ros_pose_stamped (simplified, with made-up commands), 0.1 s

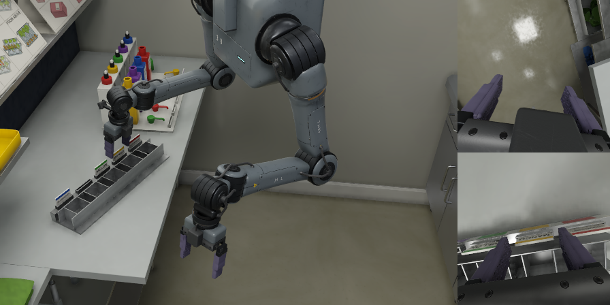R 365 -308 88, 10 -15 -98, -84 -54 -1, 74. L 343 352 165, 16 7 -99, 42 -91 0, 94. Base. Camera 693 1194 1183, -36 -72 -60, -90 44 1
right_pose: {position: {x: 0.3651, y: -0.3084, z: 0.0879}, orientation: {x: 0.873, y: -0.480, z: 0.082, w: 0.041}}
right_gripper: {position: 0.0740}
left_pose: {position: {x: 0.3429, y: 0.3516, z: 0.1651}, orientation: {x: -0.973, y: -0.215, z: -0.084, w: 0.019}}
left_gripper: {position: 0.0940}
base: {forward: 0.0000, left: 0.0000, turn_left: 0.000}

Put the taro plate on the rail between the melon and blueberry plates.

right_pose: {position: {x: 0.3545, y: -0.3176, z: 0.1049}, orientation: {x: 0.833, y: -0.548, z: 0.073, w: 0.032}}
right_gripper: {position: 0.0770}
left_pose: {position: {x: 0.3428, y: 0.3515, z: 0.1651}, orientation: {x: -0.973, y: -0.215, z: -0.084, w: 0.019}}
